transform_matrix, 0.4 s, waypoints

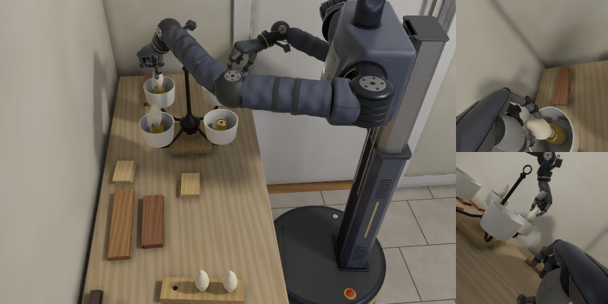R 393 -325 962, 47 24 -85, 76 38 53, 32, tips 15 14 124, 15 79 126, 6 44 74, -10 40 66, -21 39 60. L 652 -148 1065, 0 0 -100, -74 67 0, 4, tips 1 -34 124, 28 -62 125, 6 -45 70, -10 -42 61, -22 -41 56. Base. Camera 389 1093 1894, 2 -72 -69, -100 -3 0
right matrix: -0.446 0.759 0.474 0.393 0.895 0.378 0.238 -0.325 0.001 0.530 -0.848 0.962; gripper: 0.032; thumb: 0.015 0.014 0.124; index: 0.015 0.079 0.126; middle: 0.006 0.044 0.074; ring: -0.010 0.040 0.066; little: -0.021 0.039 0.060
left matrix: -0.675 -0.738 0.003 0.652 -0.738 0.675 0.001 -0.148 -0.003 -0.002 -1.000 1.065; gripper: 0.004; thumb: 0.001 -0.034 0.124; index: 0.028 -0.062 0.125; middle: 0.006 -0.045 0.070; ring: -0.010 -0.042 0.061; little: -0.022 -0.041 0.056
base: 0.000 0.000 0.000

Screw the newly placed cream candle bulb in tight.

right matrix: -0.455 0.760 0.464 0.393 0.890 0.387 0.240 -0.324 0.003 0.522 -0.853 0.963; index: 0.015 0.079 0.125; middle: 0.006 0.044 0.075; little: -0.021 0.040 0.060
left matrix: -0.683 -0.731 0.004 0.653 -0.731 0.683 0.005 -0.147 -0.006 0.001 -1.000 1.066; gripper: 0.008; thumb: -0.003 -0.030 0.124; index: 0.031 -0.064 0.125; ring: -0.010 -0.042 0.060; little: -0.021 -0.041 0.055
